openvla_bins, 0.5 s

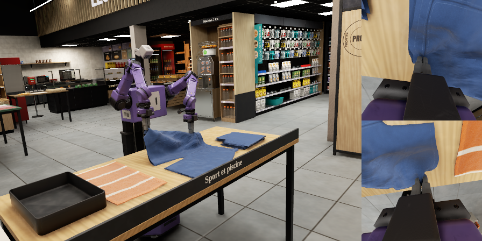R -203 44 1685, 7 98 21, -71 19 -68, 7. L 71 75 1917, 6 98 20, -70 18 -69, 3. Base. Camera 1361, -7 -98 -20

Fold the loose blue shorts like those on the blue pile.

146 109 104 128 128 128 11 134 117 118 128 128 128 0 128 128 128
